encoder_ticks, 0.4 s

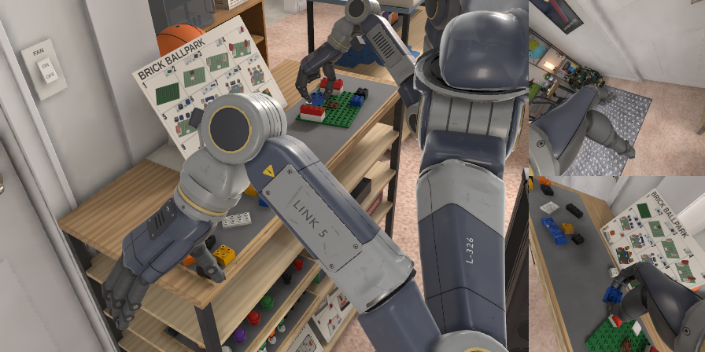R joints 70 17 -26 110 41 -101 -45, 384 -379 134, 1 0 -100, 95 31 1, 26, tips 15 25 124, 24 66 125, 6 66 125, -10 43 56, -22 42 51. L joints 85 71 -61 119 53 -102 49, 401 411 296, 0 0 -100, -82 -57 0, 96, tips 15 12 123, 21 -106 124, 4 -106 125, -13 -107 122, -28 -104 102. Torso joints 687. Base. Camera 144 747 755, 27 -75 -60, -96 -28 -9
2842,2247,1758,3297,2511,896,1539,26,15,25,124,24,66,125,6,66,125,-10,43,56,-22,42,51,3018,2855,1351,3403,2646,889,2601,96,15,12,123,21,-106,124,4,-106,125,-13,-107,122,-28,-104,102,687,0,0,2048

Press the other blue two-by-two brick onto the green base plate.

2929,2213,1835,3271,2461,936,1513,11,17,49,117,22,53,122,6,55,121,-10,42,56,-21,41,51,3018,2855,1351,3403,2646,890,2601,96,15,12,123,21,-106,124,4,-106,125,-13,-107,122,-28,-104,102,687,0,0,2048
